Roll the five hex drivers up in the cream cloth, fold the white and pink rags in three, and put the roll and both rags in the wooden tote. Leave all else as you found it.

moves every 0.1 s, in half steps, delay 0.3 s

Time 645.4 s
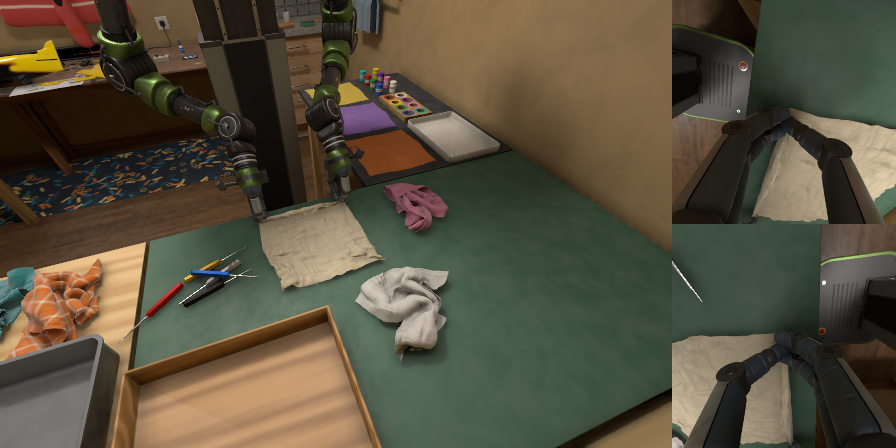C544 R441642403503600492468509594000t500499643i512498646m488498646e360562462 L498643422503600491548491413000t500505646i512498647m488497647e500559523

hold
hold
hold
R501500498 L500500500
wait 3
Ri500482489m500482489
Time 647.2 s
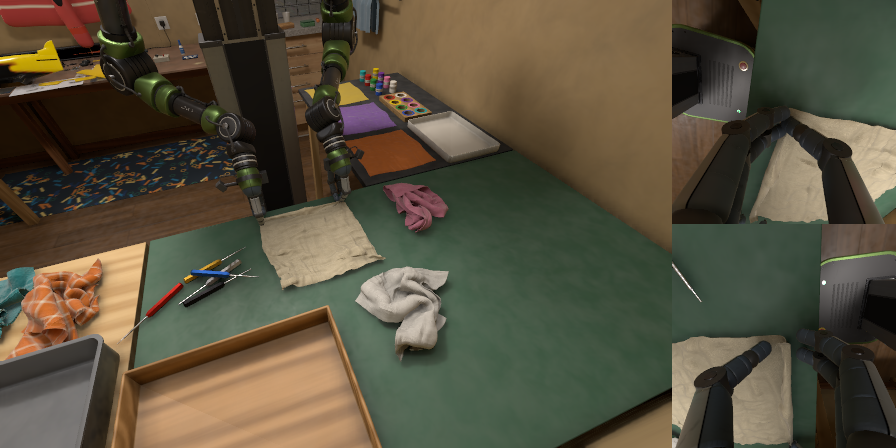C544 R441643403503600492468509594028t500477645i512522646m488521646e360562462 L498643422503600491548491413000t500505646i512498647m488497647e500559523

Ri500500501
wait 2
R499492497503504499500t500491500i500508500m500509500
R496484494503508499500t500483500i500517500m500517500
R491470490504514499500t500476500i500524500m500524500
R486462486506520500500t500474500i500527500m500527500
R483462481506526500500t500479500i500522499m500522499
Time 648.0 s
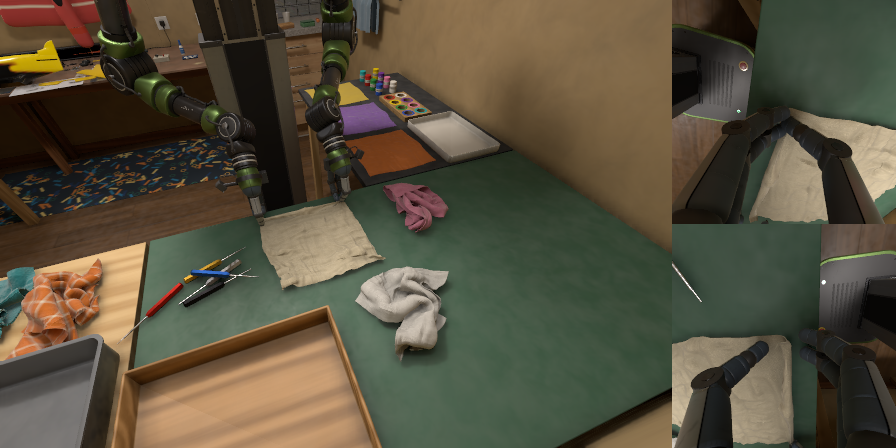C544 R441642403503600492469508595038t500472645i512527647m488527647e360562462 L498643422503600491548491413000t500505646i512498647m488497647e500559523

R483468475506530500500
R483478469504536501500
R483486464504540501500m500502500
R482492460504542501500
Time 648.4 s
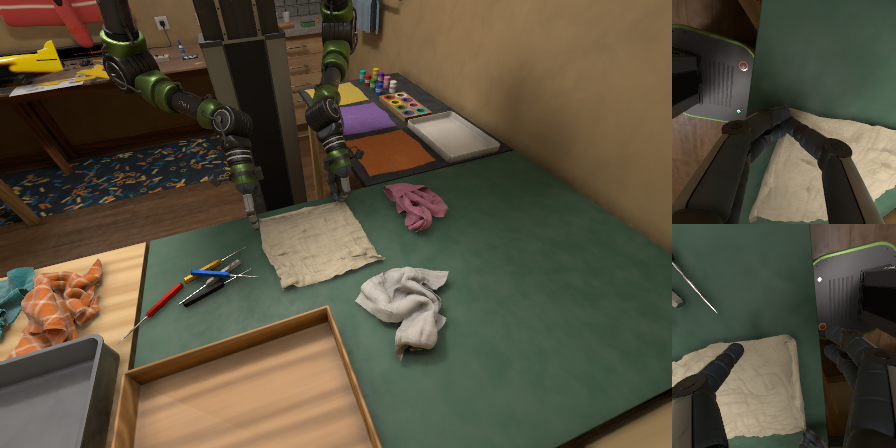C544 R438636400503600495480505598095t500443646i512555647m488556647e361562464 L498643422503600491548491413000t500505646i512498647m488497647e500559523

R480494459504542501500
R481494457502542501500
R480494459502542501500
R482494460502542501500
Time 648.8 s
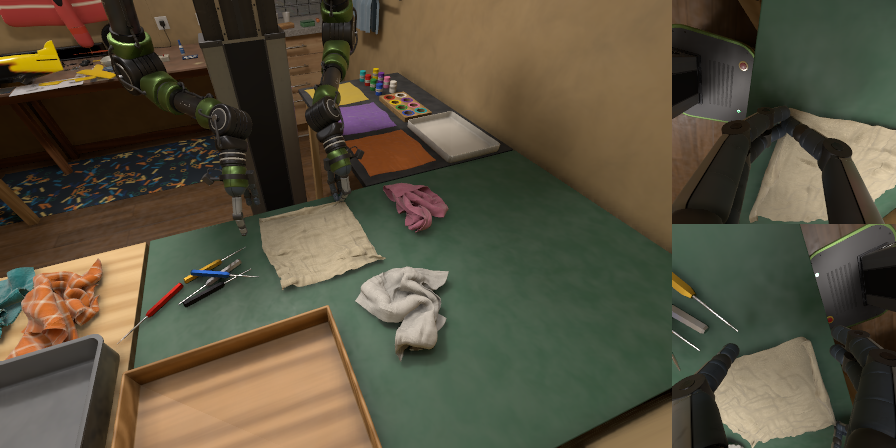C544 R436634394502600497502503600102t500440646i512559646m488559647e366564464 L498643422503600491548491413000t500505646i512498647m488497647e500559523

R482494460504542501500
R482494460504544501500
R482496460504544501500
R482496460502544501500
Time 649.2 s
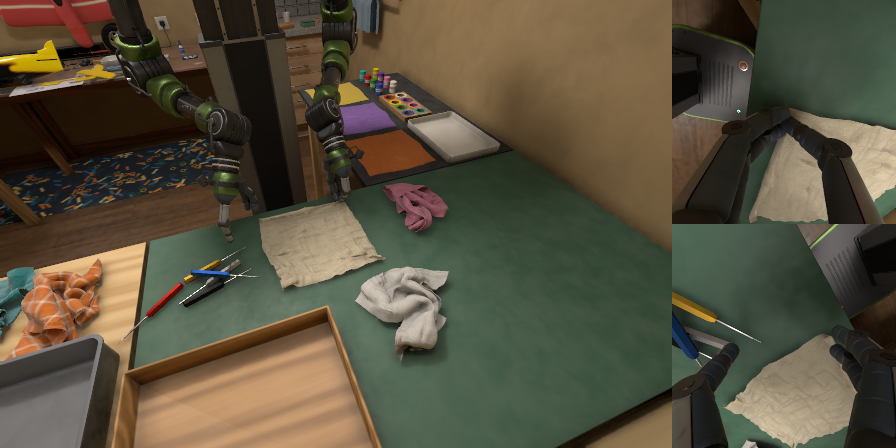C544 R433633388501600499526501597102t500440646i512559646m488559647e372565462 L498643422503600491548491413000t500505646i512498647m488497647e500559523

R482498460502544501500
R482500460502546501500
R484502461499548502500
R486502461499548502500
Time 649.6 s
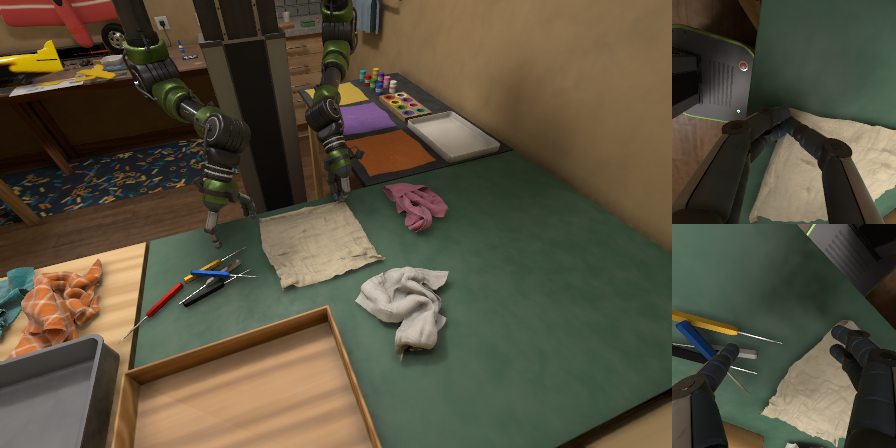C544 R430633381501600500549499587102t500440646i512559646m488559647e378567459 L498643422503600491548491413000t500505646i512498647m488497647e500559523

R486502461499548502500
R487502459500548500500
R484502461500548500500
R484504461500548500500
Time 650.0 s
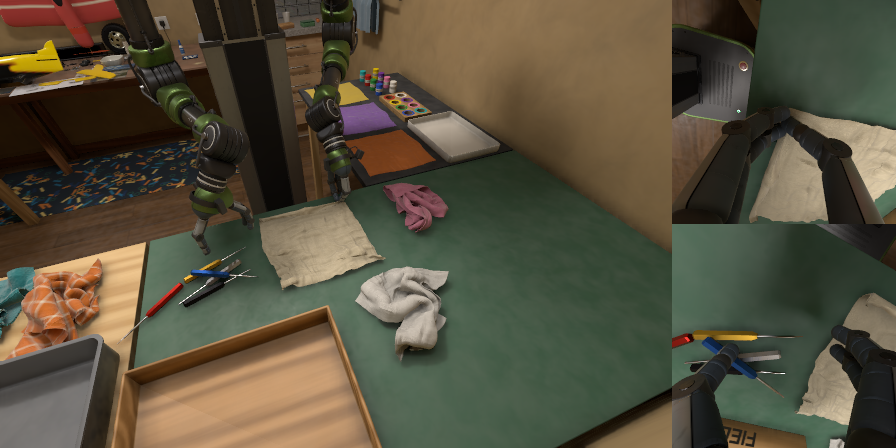C544 R427633374500600501571499571102t500440646i512559646m488559647e384568453 L498643422503600491548491413000t500505646i512498647m488497647e500559523

R484504461499548502500
R486502461499550502500
R486502461499550502500
R484502461500550500500
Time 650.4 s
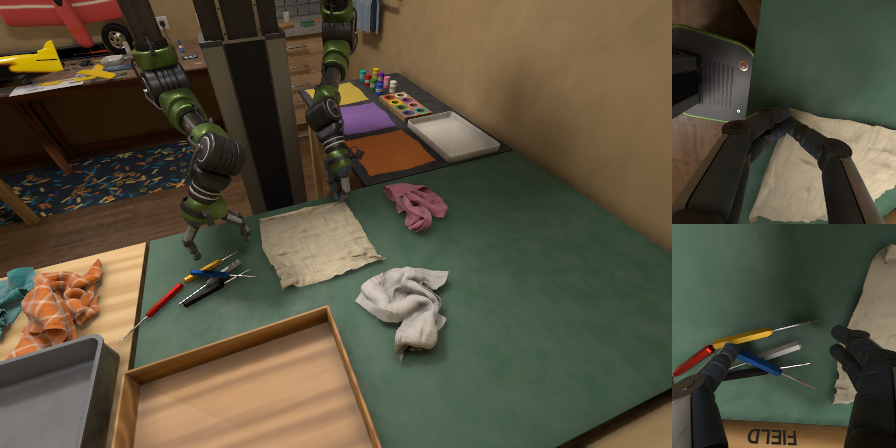C544 R425634368501600501587499549102t500440646i512559646m488559647e390568447 L498643422503600491548491413000t500505646i512498647m488497647e500559523

R484502461500548500500
R484502461502548501500
R485502463502546501500
R488502468500540500500
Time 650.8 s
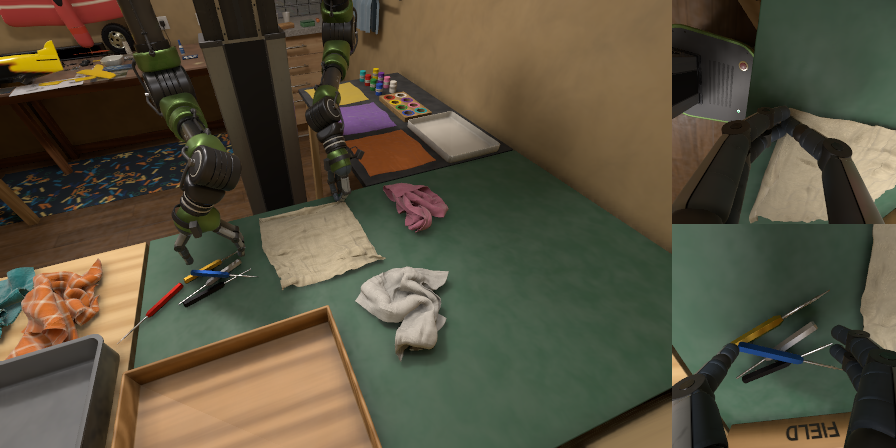C544 R423634361501600500598499522102t500440646i512559646m488559647e394568439 L498643422503600491548491413000t500505646i512498647m488497647e500559523

R490502475500532500500
R495500485500520500500
hold
hold
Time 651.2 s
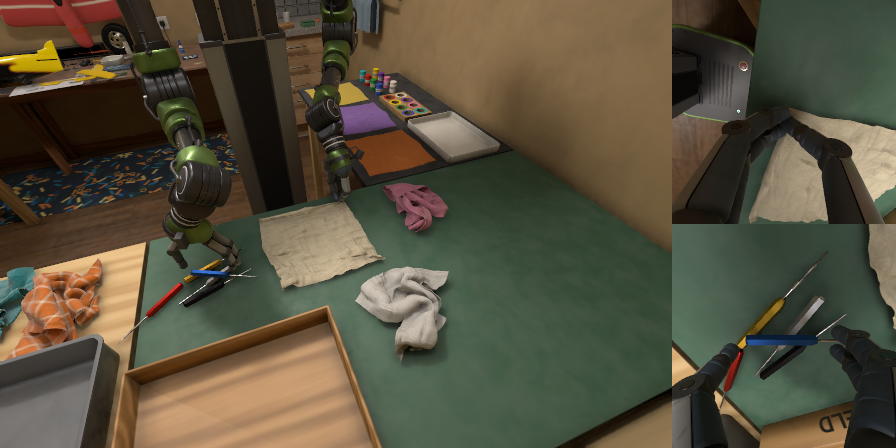C544 R420635355501600501600499497102t500440646i512559646m488559647e398566430 L498643422503600491548491413000t500505646i512498647m488497647e500559523

hold
R496508499500502500500
R494518498
R493528495500504500500
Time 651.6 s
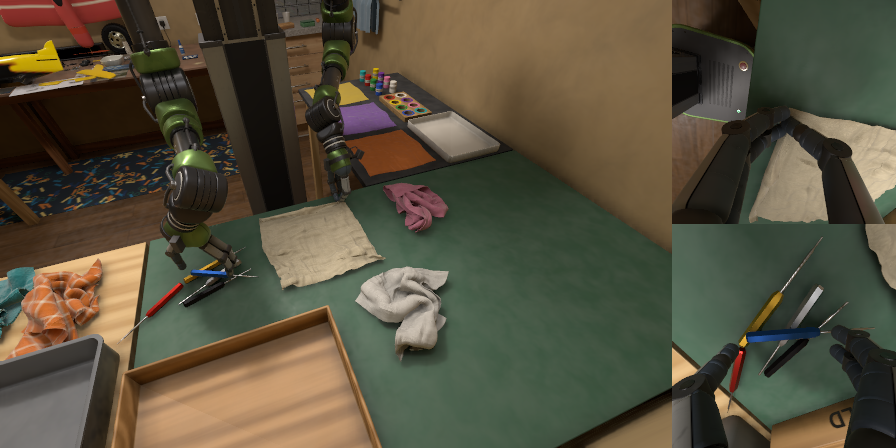C544 R420635353501600501600500491102t500440646i512559646m488559647e399566428 L498643422503600491548491413000t500505646i512498647m488497647e500559523

R495532496500504500500
R496528499
R497522501
R497514501
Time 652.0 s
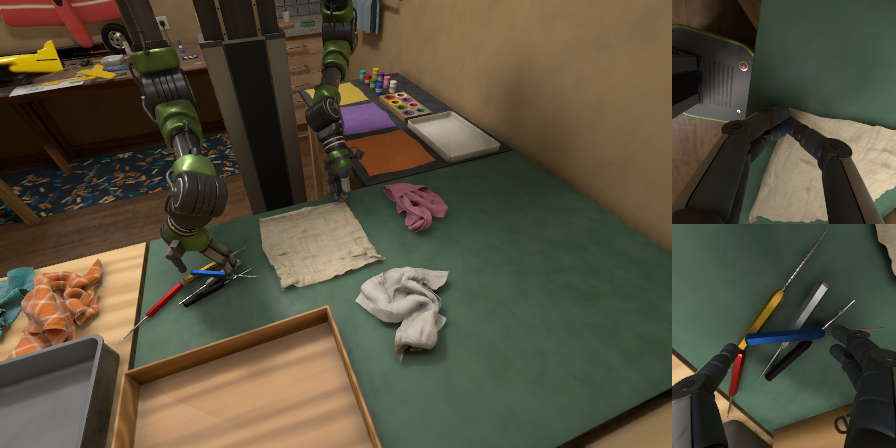C544 R419638353500600501599500489102t500440646i512559646m488559647e399566427 L498643422503600491548491413000t500505646i512498647m488497647e500559523

R499510502
R499506502
Ri500499501
Ri500498501
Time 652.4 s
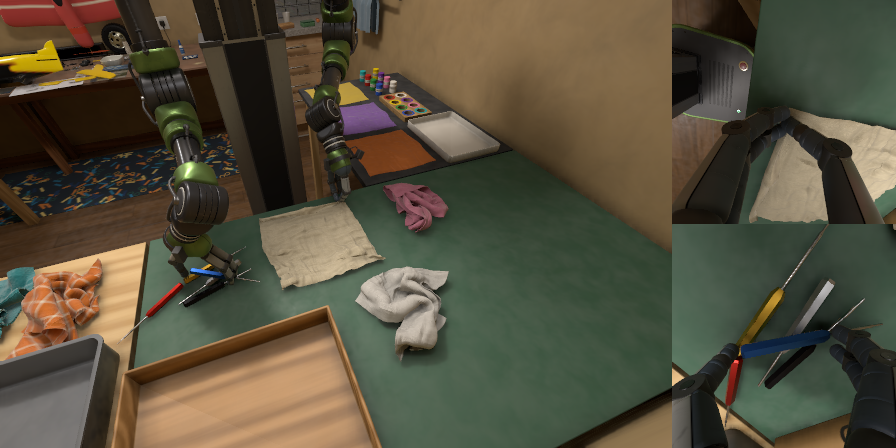C544 R419642352501600501599499488102t500440646i512560646m488559647e400565425 L498643422503600491548491413000t500505646i512498647m488497647e500559523

hold
hold
Ri500497501
Rt500502500i500496501m500498500
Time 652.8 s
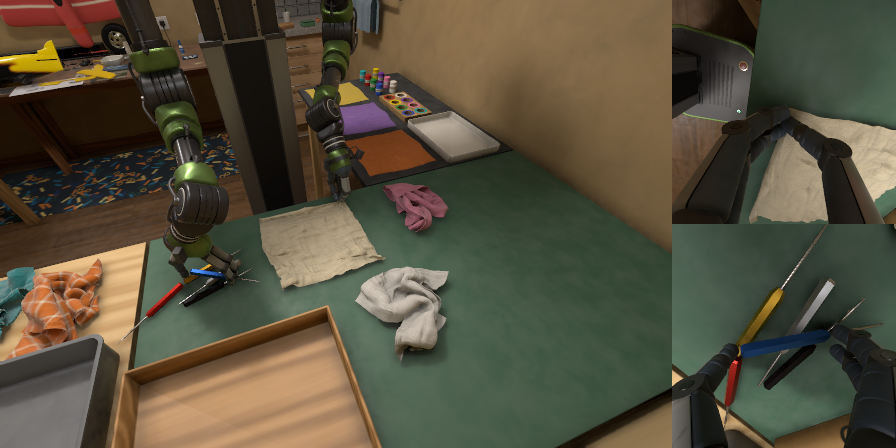C544 R419642352501600501599499488103t500440646i512560646m488559647e400565425 L498643422503600491548491413000t500505646i512498647m488497647e500559523

Rt500505500i500494500m500495500
Ri500495500
Rt500505500i500495500m500495500
Rt500506500i500494500m500495500
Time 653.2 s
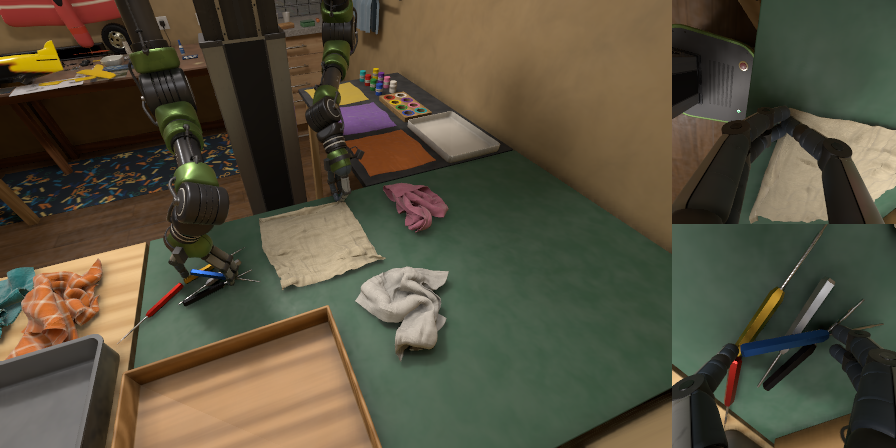C544 R419642352501600501599499488102t500440645i512560647m488558647e400565425 L498643422503600491548491413000t500505646i512498647m488497647e500559523

Rt500506500i500494500m500495500
Rt500502500i500493500m500495500
Ri500493501m500495500
Ri500493501m500495500
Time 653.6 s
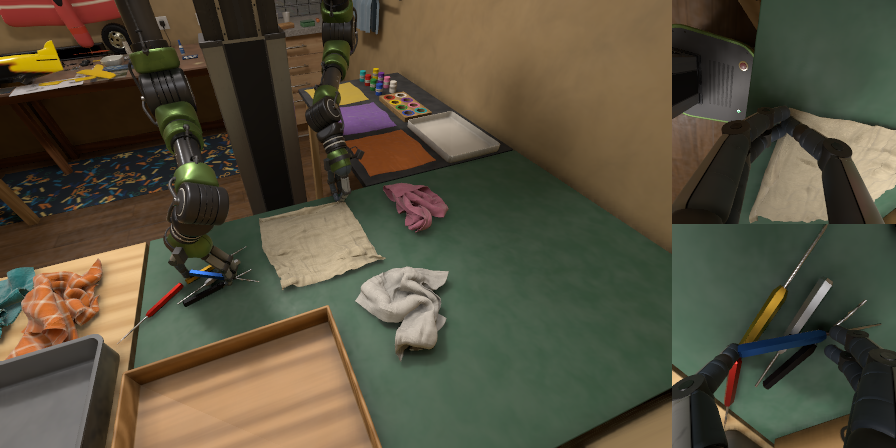C544 R419642352501600501599499488093t500444645i512556646m488552647e400565425 L498643422503600491548491413000t500505646i512498647m488497647e500559523

Rt500501501i500492501m500495500
R497502503499500502500i500493501m500495500
Rm500495500
Rt500501500i500493501m500495500
Rm500495500
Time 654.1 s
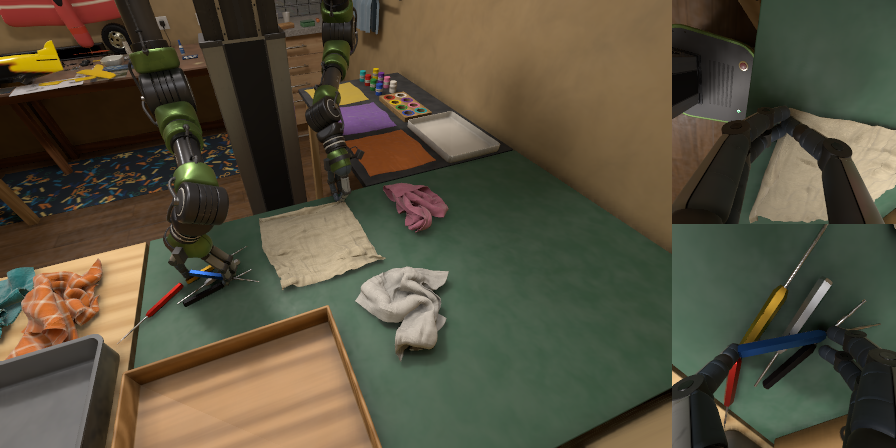C544 R419642352501600501599499488088t500444645i512554646m488546647e400565425 L498643422503600491548491413000t500505646i512498647m488497647e500559523

Rm500495500
Rm500495500
Rm500495500
Rm500495500
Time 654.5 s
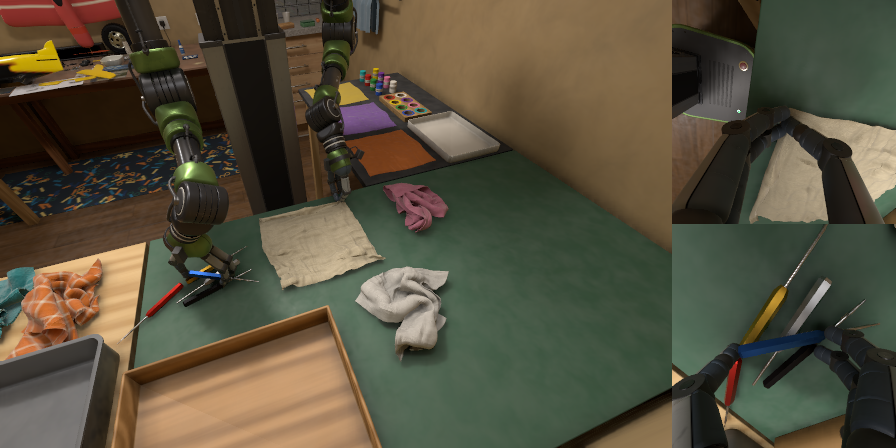C544 R419642352501600500599499488085t500444645i512552646m488540647e400565425 L498643422503600491548491413000t500505646i512498647m488497647e500559523

Rt500505501i500497501m500498500
Rt500508501i500495501m500497500
Ri500494501m500496500
R499504504t500508500i500492500m500495499
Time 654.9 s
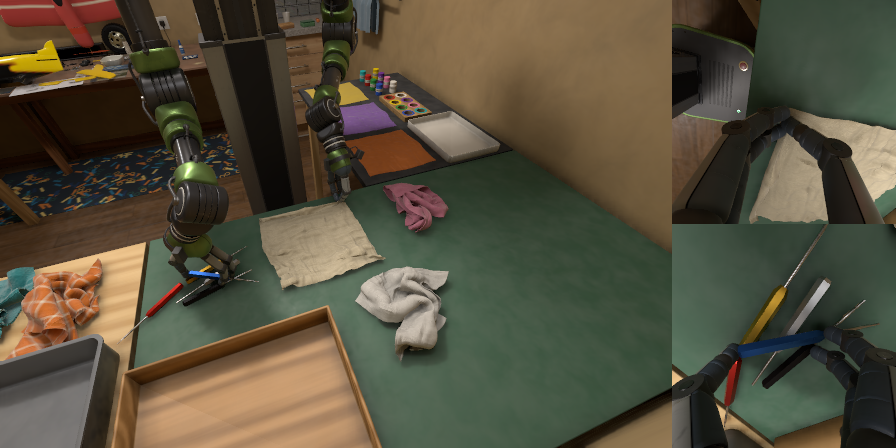C544 R419642352501600500599499488083t500444645i512551646m488536647e400565425 L498643422503600491548491413000t500505646i512498647m488497647e500559523

Rt500508500i500491500m500495499
Rt500509500i500490500m500494499
Rt500506500i500494500
Rt500507500i500493500m500494500
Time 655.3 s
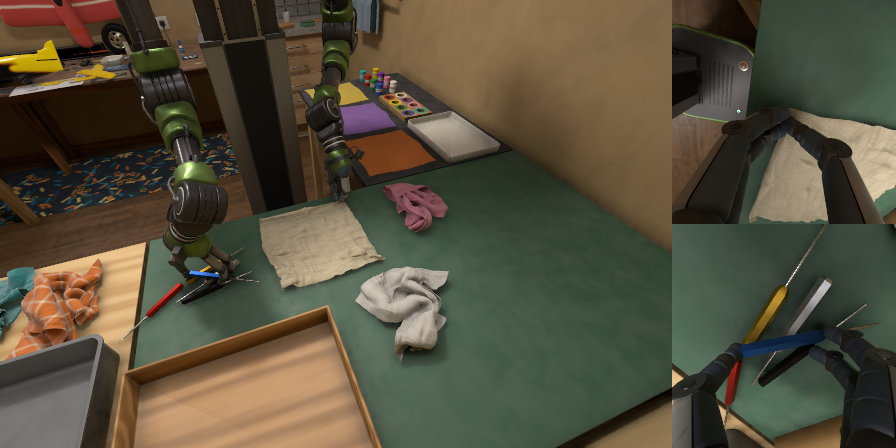C544 R419642352501600500599499488079t500447646i512551646m488535647e400565425 L498643422503600491548491413000t500505646i512498647m488497647e500559523

Rt500508500i500492500
Rt500509500i500491500m500493499
Rt500510500i500490500m500492499
R497502503
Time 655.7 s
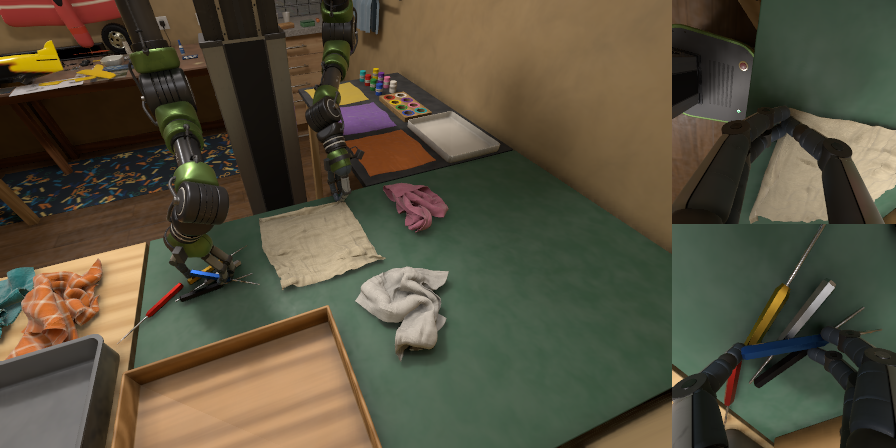C544 R419642352501600500599499488074t500450645i512548646m488534646e400565425 L498643422503600491548491413000t500505646i512498647m488497647e500559523

R497500503
R497496503
R497492503t500510500i500489500m500492499
R499486502
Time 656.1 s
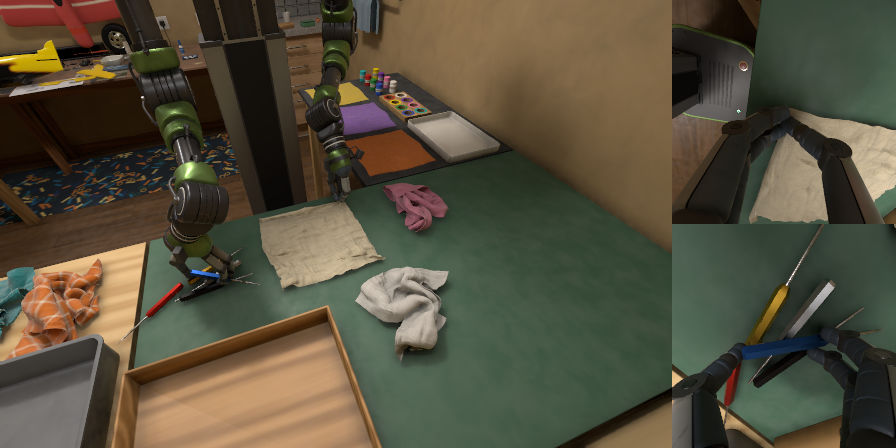C544 R419642352501600500599499488073t500451645i512548646m488533646e400565425 L498643422503600491548491413000t500505646i512498647m488497647e500559523

R499482502
R499480502
R499480502t500510499i500488499m500493499
R499480502t500509499i500490499m500492499
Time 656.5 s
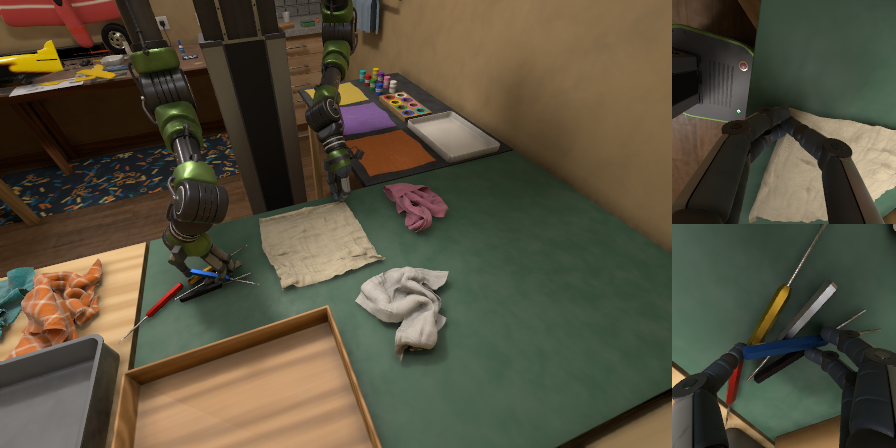C544 R419641352501600501599500488070t500452645i512548646m488529646e400565426 L498643422503600491548491413000t500505646i512498647m488497647e500559523

R500482500t500503500i500497500m500500501
Rt500505501i500496501m500499502
Rt500504501i500496501m500498502
hold
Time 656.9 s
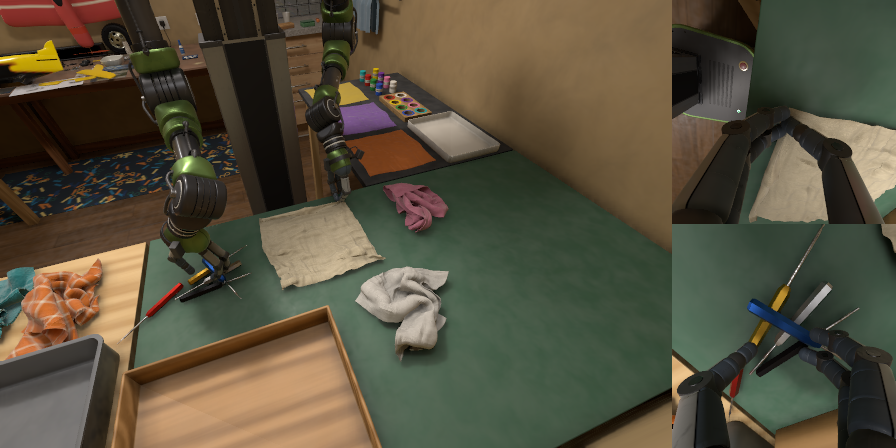C544 R419638352500600501599500488048t500463645i512535646m488522645e399565426 L498643422503600491548491413000t500505646i512498647m488497647e500559523

Rt500505500i500495500m500495500
Rt500505500i500495500m500494500
Rt500505500i500495500m500494500
Rt500505500i500495500m500494500
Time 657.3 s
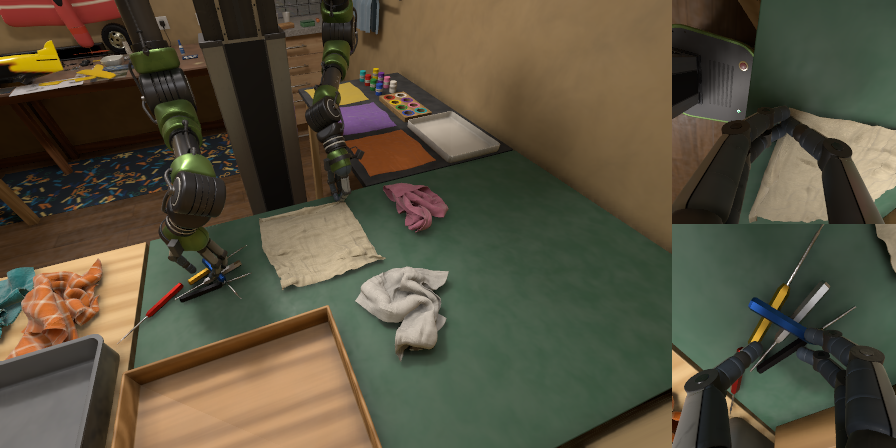C544 R419637352500600501599500488040t500468646i512530646m488520647e399565426 L498643422503600491548491413000t500505646i512498647m488497647e500559523

Rt500505500i500495500m500494500
Rt500505500i500495500m500494500
Rt500505500i500495500m500494500
Rt500505500i500495500m500494500
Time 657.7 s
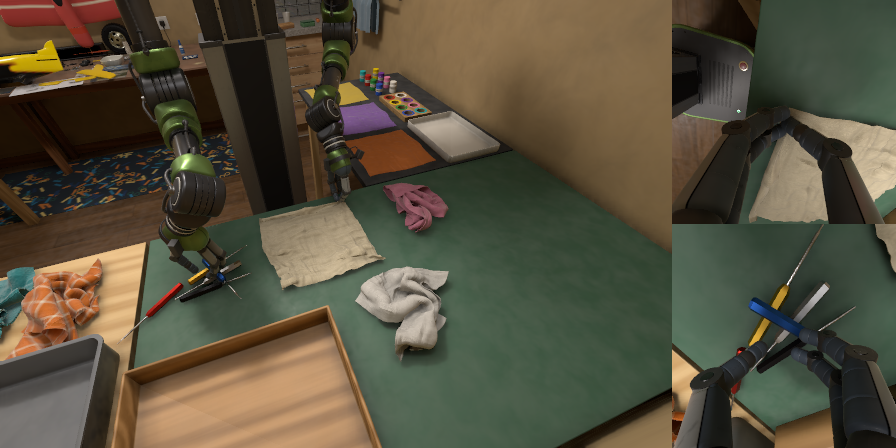C544 R419637352500600501599500488028t500474646i512524646m488514647e399565426 L498643422503600491548491413000t500505646i512498647m488497647e500559523

Rt500505500i500495500
Rt500505500i500495500
Rt500505500i500495500
Rt500505500i500495500
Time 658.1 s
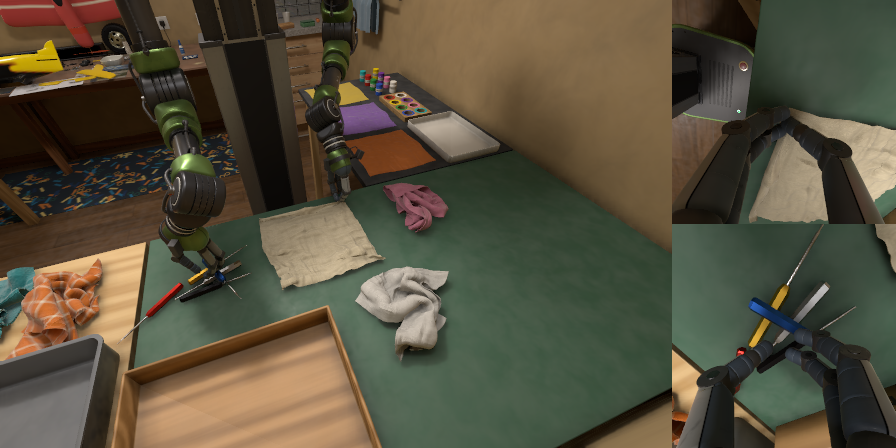C544 R419637352500600501599500488016t500480646i512519646m488507647e399565426 L498643422503600491548491413000t500505646i512498647m488497647e500559523

Rt500505500i500495500m500499500
R499500502t500505500i500495500
Rt500505500i500495500 L499500502
Rt500505500i500495500e501488498 Le499490496
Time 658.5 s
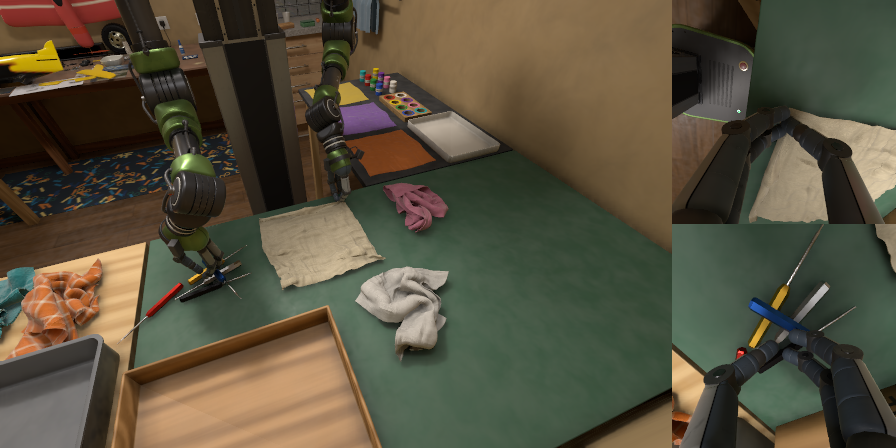C544 R419637352500600501599500488006t500486646i512513647m488505647e399565426 L498643422503600491548491413000t500505646i512498647m488497647e500559523

R499500502t500503500i500498500e502476494 Le499480491
Rt500504498i500497499m500497498e503462492 Le498470487
Rt500507497i500495498m500494497e506456489 Le497466484
Rt500509495i500493497m500492496e506452489 Le498462482
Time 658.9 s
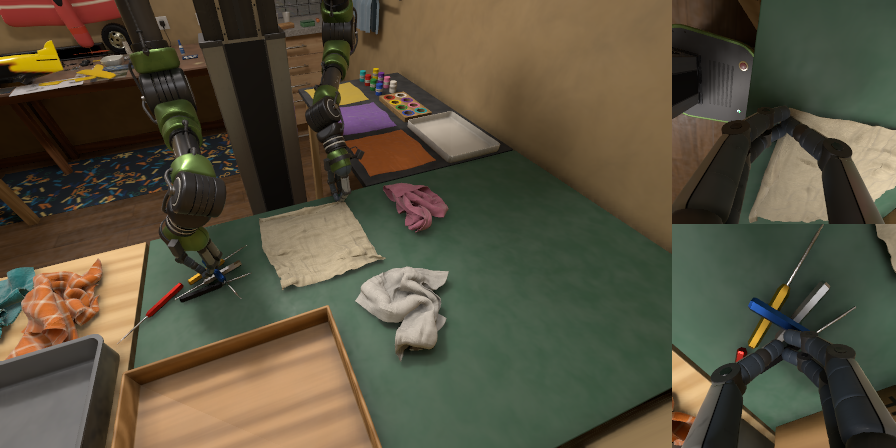C544 R419637352500600501599500488000t500492646i512507647m488504647e399565426 L498643422503600492548491413000t500505646i512498647m488497647e500559523

Rt500507497i500495498m500494498e507450487 Le498462482
Rt500501500i500500499m500499500e507452487 Le498464482
R499498502i500501500e506460489 Le497470484
Re503470491 L499498502
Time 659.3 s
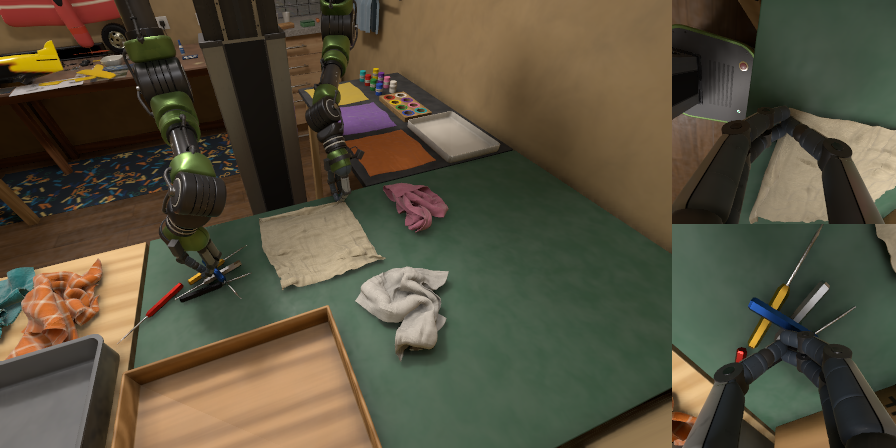C544 R419637352500600501599500488000t500495644i512504646m488503646e400559425 L498643422503600492548491413000t500505646i512498647m488497647e500554520

Rt500501499i500499500m500498499
Ri500499500
hold
hold
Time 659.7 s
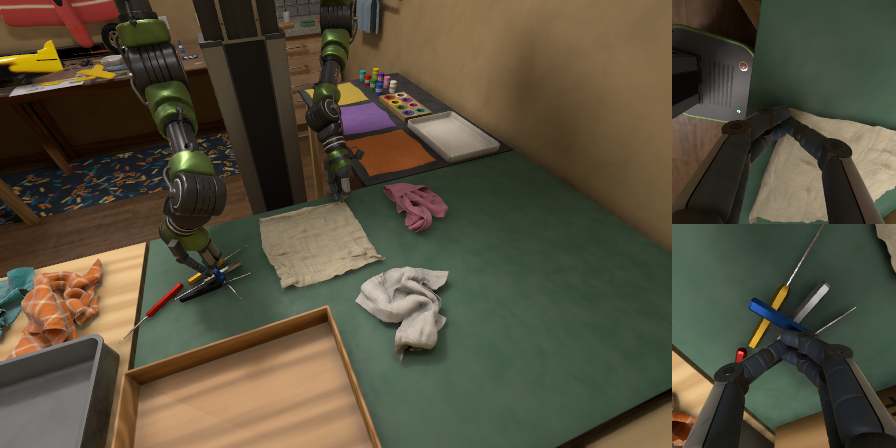C544 R419637352500600501599500488000t500495645i512505646m488503647e401552423 L498643422503600492548491413000t500505646i512498647m488497647e499548518

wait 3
R499498502500506500500t500501500m500499499
R499498504500512500500t500490503i500511503m500510502
R500498506500522500500t500472505i500531504m500534504
R501498509500530500500t500452502i500548502m500549502
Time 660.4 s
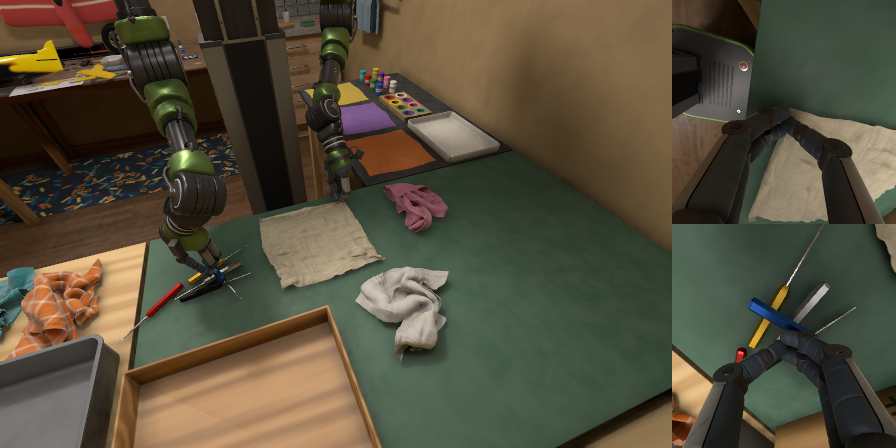C544 R419637352500600501599500488000t500494644i512505646m488503646e401551423 L498643422503600491548491413000t500505646i512498647m488497647e499548518

R502498511500534500500i500538500
R502500511500536500500t500470496i500529496m500529496
R502500511500538500500t500486497
R500500511500538500500i500508498
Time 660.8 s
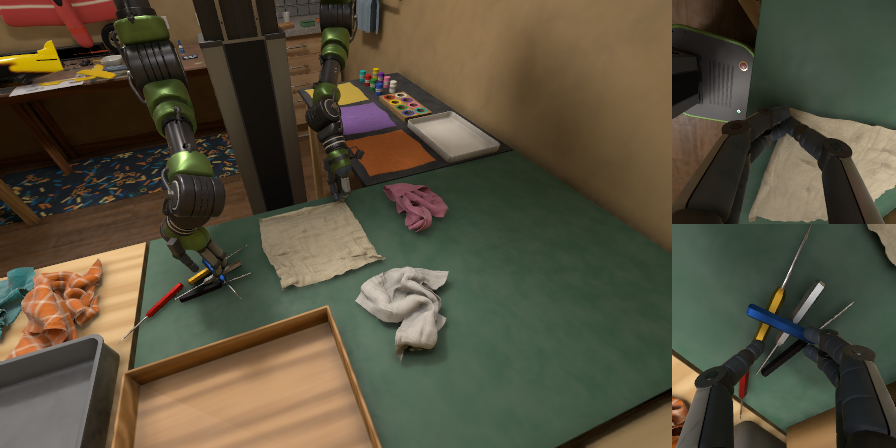C544 R419637353500600501597500476061t500461649i512539650m488538651e401550422 L498643422503600491548491413000t500505646i512498647m488497647e499548518

R501498509500538500500
R500498511500536500500
R502498511500536500500
R502500511500536500500
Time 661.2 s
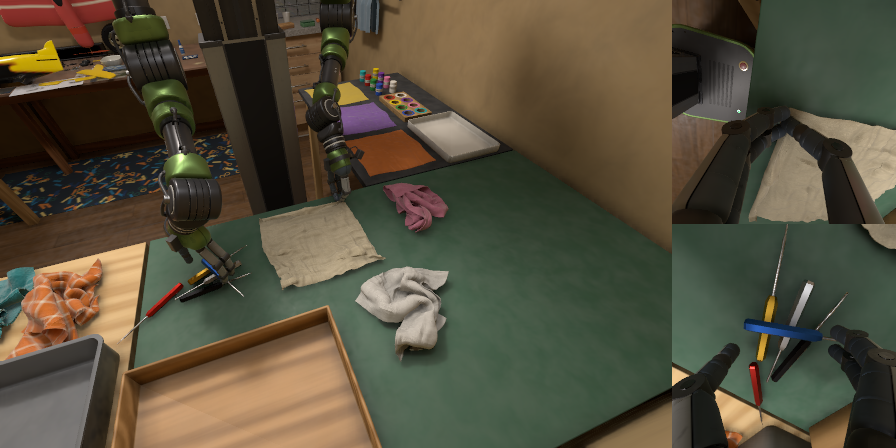C544 R420637355500600500590500456100t500441646i512558647m488558647e402550420 L498643422503600491548491413000t500505646i512498647m488497647e499548518

R503500510500532500500
R501498509500524500500
R500498506500516500500
hold
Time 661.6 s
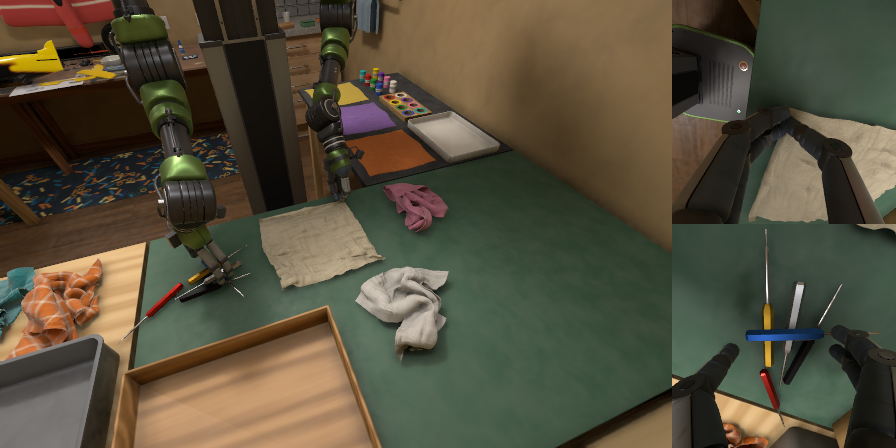C544 R420637356500600500579500438101t500440646i512559647m488559647e402550419 L498643422503600491548491413000t500505646i512498647m488497647e499548518

hold
hold
hold
hold
